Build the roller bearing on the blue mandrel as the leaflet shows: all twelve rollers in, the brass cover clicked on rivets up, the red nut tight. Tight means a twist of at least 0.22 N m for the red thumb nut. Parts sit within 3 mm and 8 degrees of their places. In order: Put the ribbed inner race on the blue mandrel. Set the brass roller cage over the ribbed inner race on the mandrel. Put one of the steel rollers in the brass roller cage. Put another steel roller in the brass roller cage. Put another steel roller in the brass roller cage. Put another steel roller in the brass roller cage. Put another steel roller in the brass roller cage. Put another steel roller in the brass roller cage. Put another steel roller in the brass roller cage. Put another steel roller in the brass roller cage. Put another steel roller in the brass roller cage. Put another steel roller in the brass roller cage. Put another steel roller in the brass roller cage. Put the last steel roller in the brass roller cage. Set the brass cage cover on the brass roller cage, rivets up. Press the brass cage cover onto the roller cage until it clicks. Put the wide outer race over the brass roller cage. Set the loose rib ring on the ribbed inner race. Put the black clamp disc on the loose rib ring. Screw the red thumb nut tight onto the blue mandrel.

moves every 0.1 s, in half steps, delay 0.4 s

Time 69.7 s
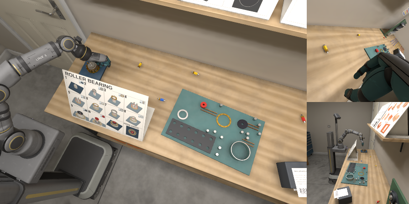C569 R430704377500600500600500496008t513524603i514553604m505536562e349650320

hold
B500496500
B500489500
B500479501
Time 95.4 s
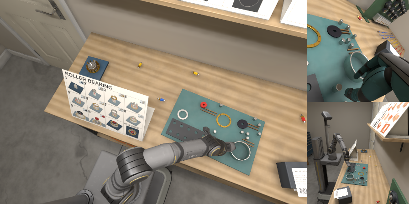C569 R572733279500600500600500503014t513521604i513558605m505537562e482645256

hold
hold
hold
hold
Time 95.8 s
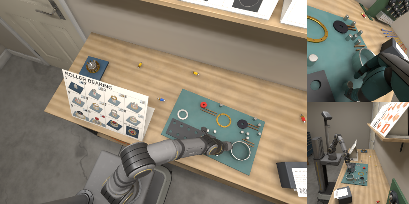C569 R571740280500600500600500503014t513521604i513558605m505537562e484648260

Rt500505500i500495500
hold
Rt500505500i500495500
Rt500504500i500495500
Rt500504500i501495500
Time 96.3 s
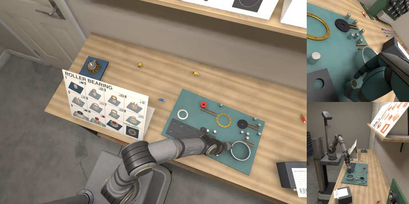C569 R571741280500600500600500503013t513522604i513557605m505537562e484648260

Rt500504500i501495500
Rt500502499i500497499
Rt501506498i501494498m500500498
Rt501507497m500500497
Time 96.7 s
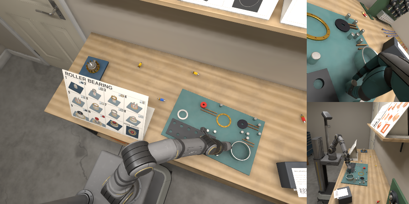C569 R571741280500600500600500503005t513527605i513551606m505537562e484648260

Rt501508498i501493498
Rm500500497
hold
Rm500500497
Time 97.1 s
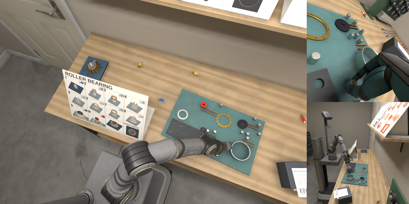C569 R571741280500600500600500503004t513527604i513550605m505537561e484648260

hold
hold
R500476500m500500498
R500448500
R500404503
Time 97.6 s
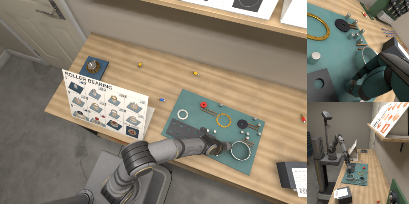C569 R571741280500600500600500503003t513528604i513550606m506537557e484648260

R495374510
R474362535
R451370566
R424400602500498503500
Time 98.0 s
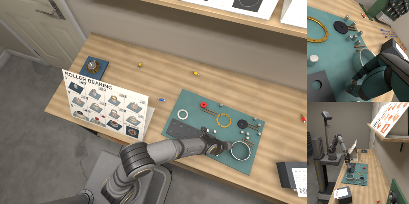C569 R571736280501600500600499503003t513528604i513550606m506537555e482646257

R406430627
R395454642
R390466649
R390472651
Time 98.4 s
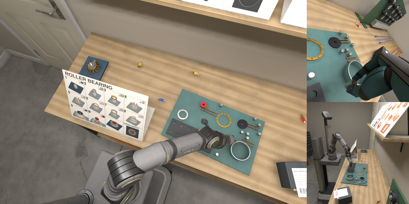C569 R566716288501600500600499503003t513528604i513550606m506537555e474641252

R388474653
R388474653500498500500
R386474653
R387474651
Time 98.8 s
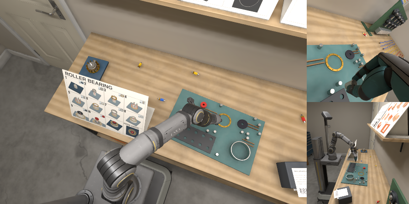C569 R550710309500600500600500504003t513528604i513550606m506537555e469641255

R389474650
R393476643
R401478631
R418484607
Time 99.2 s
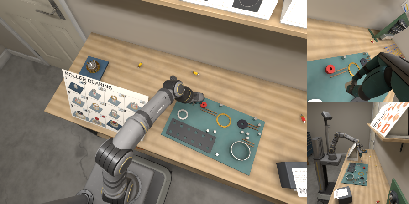C569 R534706332500600500600500504003t513528604i513550606m506537555e466644263

R438488582
R460492552
hold
hold
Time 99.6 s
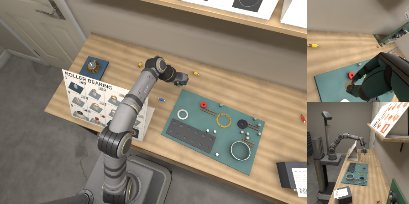C569 R519703353500600500600500504003t513528604i513550606m506537555e464652276

hold
hold
hold
hold
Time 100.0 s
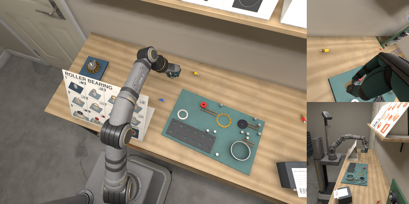C569 R514702359500600500600500504003t513528604i513550606m506537555e464656281

hold
hold
R504500499
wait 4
B500502500
R500498500 B500507500
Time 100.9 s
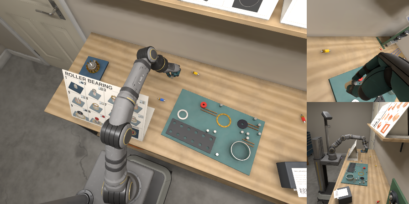C569 R514702359500600500600500505003t513528604i513550606m506537555e464656281

B500516500
B500525500
B500534500
B501542499
B501550499
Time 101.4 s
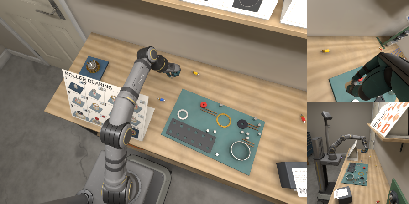C569 R513702360499600500600501504003t513528604i513550606m506537555e461656282

B501556499
B500562500
B501567500
B501571500
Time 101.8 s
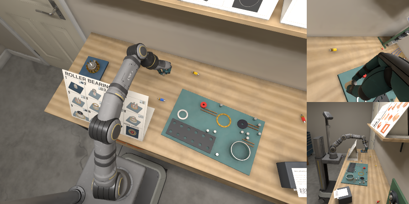C569 R498702366499600500600501504003t513528604i513550606m506537555e447656288

B501574499
B501577499
B501578499
B501577500
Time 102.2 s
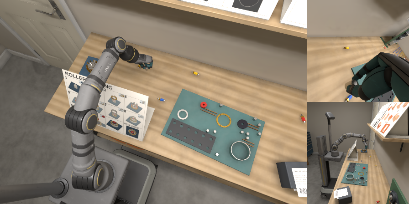C569 R477702374500600500600500504003t513528604i513550606m506537555e423656297

B500576499
B501573499
B501570499
B501565500
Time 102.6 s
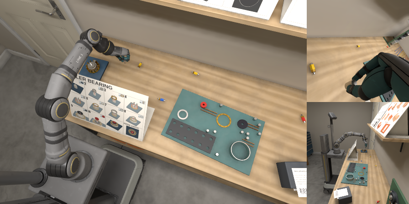C569 R448702386500600500600500504003t513528604i513550606m506537555e394656309

R504500499 B500560500
B500554500
B500547499
B501539499
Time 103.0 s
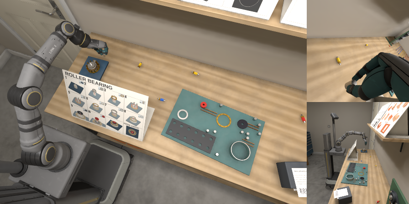C569 R422702396500600500600500504003t513528604i513550606m506537555e368656319

B501531500
B500522500
B500513500
hold
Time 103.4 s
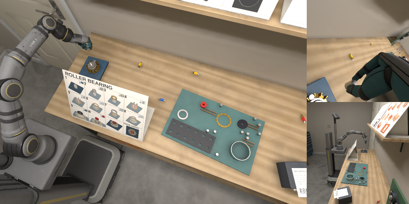C569 R403702404500600500600500504003t513528604i513550606m506537555e350656326

hold
hold
hold
hold
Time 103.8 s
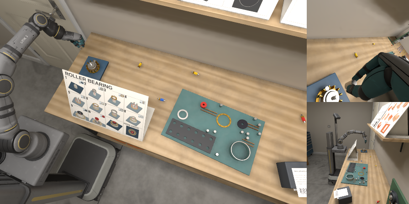C569 R395702407500600500600500504003t513528604i513550606m506537555e344656329

hold
R500520500
R499540498
R496562498
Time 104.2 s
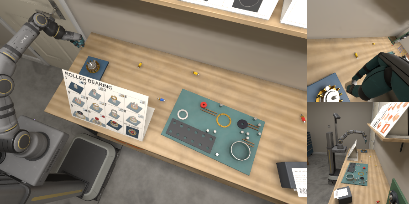C569 R395702407500600500600500504003t513528604i513550606m506537555e345656329

R495572497
R495578497
R495580497
R496580498
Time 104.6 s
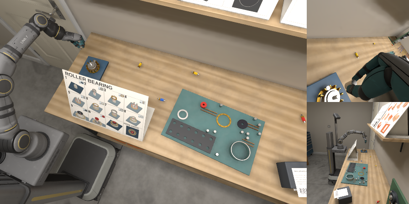C569 R395705407500600500600500504003t513528604i513550606m506537555e344656329

R496578498
R496574498
R496568498
R496548498
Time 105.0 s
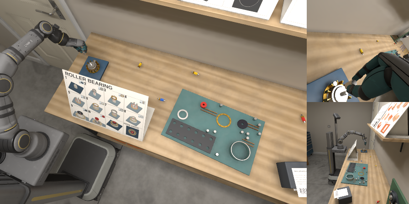C569 R394716407500600500600500504003t513528604i513550606m506537555e343657330

R499528498
hold
hold
hold
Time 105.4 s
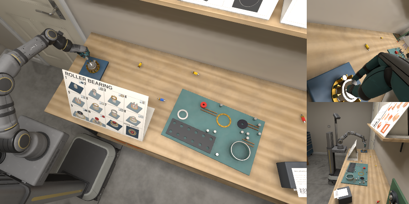C569 R394728407500600500600500504003t513528604i513550606m506537555e342659332

hold
hold
hold
R500498500
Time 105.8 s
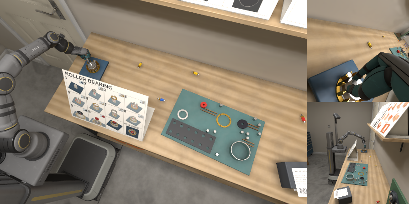C569 R393730406500600500600500504003t513528604i513550606m506537555e342659332

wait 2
R500506500499500496500
R498514501501500492500
R498520501501500492500
R500522503
R503524500
R503524500
R502518499
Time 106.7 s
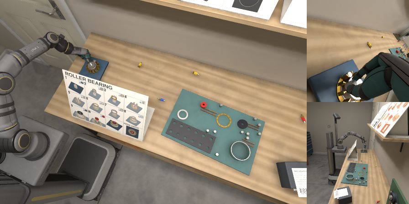C569 R393731407502600500600498504003t513528604i513550606m506537555e341660333

hold
hold
hold
hold
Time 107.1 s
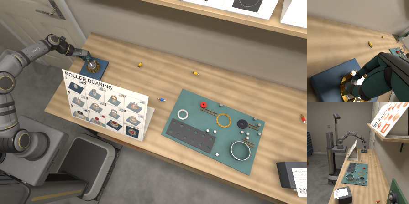C569 R393735407504600500600496504003t513528604i513550606m506537555e341661334

Rt501503499i501496499
R500496500t500499500i500499500
Ri500501500
R502490499t500499500i500502500
R502472499t500498500i500503500
R504446499t500497500i499503500
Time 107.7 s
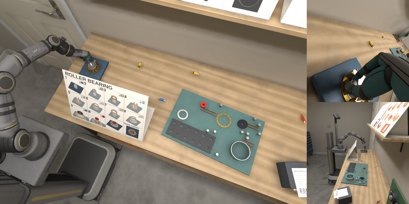C569 R393735407504600500600496504004t513527604i513550606m506537555e341661334

R513412494t500495500i499506500m500500502
R530388482m500500503
R567388461498498501500t500498500m500500504
R602408438500498503500m500501503
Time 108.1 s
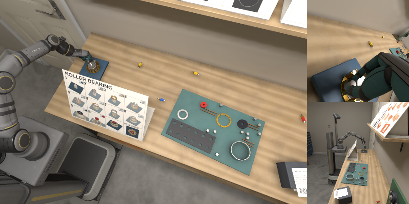C569 R393733407504600500600496504007t513525605i513552606m506537555e341660333

R634436419m500501503
R650458410500498503500m500500502
R657470407500498503500
R659476405498498504500m500500501
